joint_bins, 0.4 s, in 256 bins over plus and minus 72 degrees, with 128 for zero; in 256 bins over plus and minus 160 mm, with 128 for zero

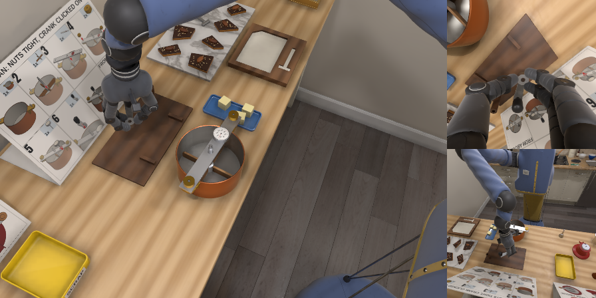R joints 113 8 -120 75 -67 24 109, 917 41 118, 8 2 -100, 65 75 7, 10, tips 0 -18 176, 15 15 178, -15 15 178. Torso joints 654. Camera 467 454 901, 22 -50 -84, -86 -50 7

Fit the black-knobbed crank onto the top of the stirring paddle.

136 136 126 151 140 117 99 0 128 128 128 128 127 128 128 128 128 129
